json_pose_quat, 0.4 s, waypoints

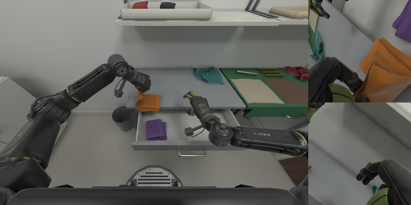R 446 -180 850, 64 12 -76, 75 13 65, 71, tips 15 3 124, 24 90 125, 7 90 125, -10 40 66, -22 39 60. L 537 71 876, 51 19 -84, 5 97 25, 2, tips 16 -36 126, 25 -52 126, 7 -54 126, -10 -43 56, -22 -42 51. Base. Head 0 50. Camera 99 -1 1280, 64 0 -77, 0 -100 0
{"right": {"position": [0.446, -0.180, 0.850], "rotation": [0.221, 0.602, 0.719, 0.267], "gripper": 0.071, "thumb": [0.015, 0.003, 0.124], "index": [0.024, 0.090, 0.125], "middle": [0.007, 0.090, 0.125], "ring": [-0.010, 0.040, 0.066], "little": [-0.022, 0.039, 0.060]}, "left": {"position": [0.537, 0.071, 0.876], "rotation": [0.261, 0.056, 0.957, 0.113], "gripper": 0.002, "thumb": [0.016, -0.036, 0.126], "index": [0.025, -0.052, 0.126], "middle": [0.007, -0.054, 0.126], "ring": [-0.010, -0.043, 0.056], "little": [-0.022, -0.042, 0.051]}, "base": [0.000, 0.000, 0.000], "head": [0.000, 0.870]}

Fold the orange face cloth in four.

{"right": {"position": [0.446, -0.181, 0.850], "gripper": 0.072, "little": [-0.021, 0.039, 0.060]}, "left": {"position": [0.537, 0.044, 0.870], "rotation": [0.263, 0.085, 0.942, 0.192], "gripper": 0.000, "thumb": [0.017, -0.056, 0.118], "index": [0.022, -0.042, 0.122], "middle": [0.006, -0.045, 0.121], "ring": [-0.011, -0.043, 0.056]}}
